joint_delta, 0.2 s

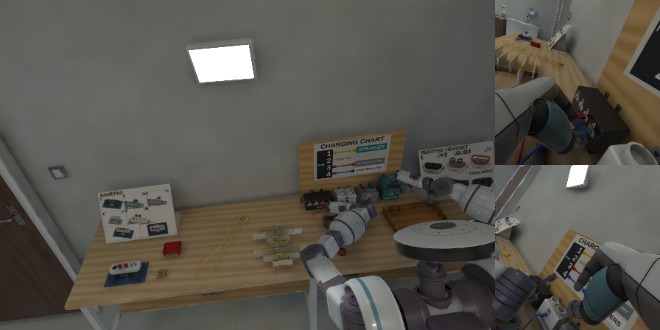R joints 89 63 -63 103 104 -18 -27, 821 -216 1053, 46 45 -76, 55 53 65, 9, tips 21 38 153, 24 79 155, 9 55 93. L joints 86 7 -71 66 -6 -98 156, 959 29 852, 78 5 -63, 1 -100 -8, 1, tips 22 -44 154, 24 -75 155, 9 -56 78. Torso joints 433. Base. Camera -429 481 2186, 82 0 -57, -9 -99 -12

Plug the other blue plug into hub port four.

R500500500500500500499501t500500500i501500500m500500500 L499499500496499504501499t504477492i503522492m500500500 B500500500
